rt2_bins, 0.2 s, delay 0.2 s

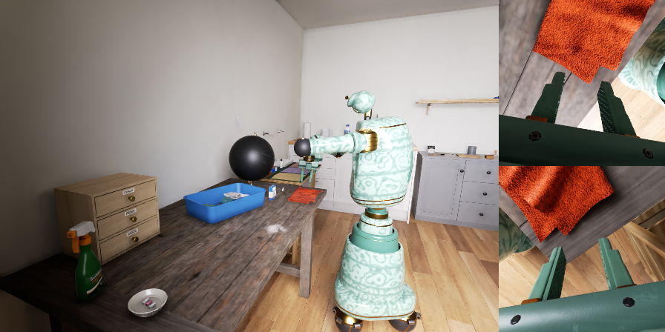R 426 -167 142, 10 3 -99, 92 -38 8, 39. L 401 107 136, 10 -4 -99, -94 -32 -9, 39. Base. Camera 23 1704 539, 42 -89 -19, -90 -43 0

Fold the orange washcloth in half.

0 123 128 111 124 134 153 164 117 125 113 132 133 120 179 128 128 128
